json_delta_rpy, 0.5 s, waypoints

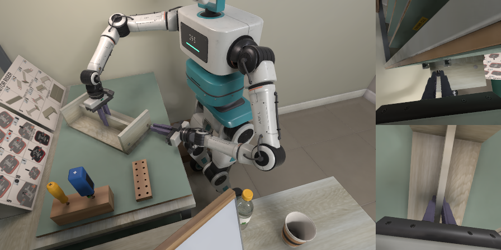R 541 -204 810, 0 0 -100, 85 53 1, 16. L 351 -34 819, 53 -83 -18, 84 54 0, 13. Base. Camera 541 703 1534, -33 -65 -69, -88 48 -4

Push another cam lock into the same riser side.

{"right": {"position": {"x": -1.3, "y": 0.5, "z": -2.1}, "rotation": {"roll": 0.0, "pitch": 0.2, "yaw": 0.1}, "grip": 0.00}, "left": {"position": {"x": 8.7, "y": -13.6, "z": -2.0}, "grip": 0.00}, "base": {"forward": -0.2, "left": 0.0, "turn_left": 0.0}}
